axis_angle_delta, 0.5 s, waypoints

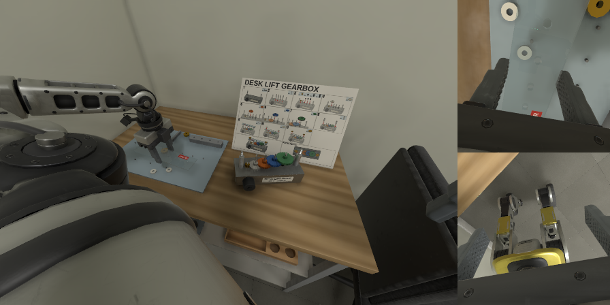R 300 -100 324, 0 0 -100, 0 -100 0, 110. L 217 507 86, 2 1 -100, 93 37 3, 55. Base. Head 45 43. Camera 98 59 466, 52 52 -68, 71 -71 0

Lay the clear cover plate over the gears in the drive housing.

right position: 0.0 0.0 0.0
left position: 4.4 -5.0 5.2; rotation: 0.00 0.01 -1.00 34.0; gripper: 4.5
base: 0.0 0.0 0.0
head: -0.1 0.0
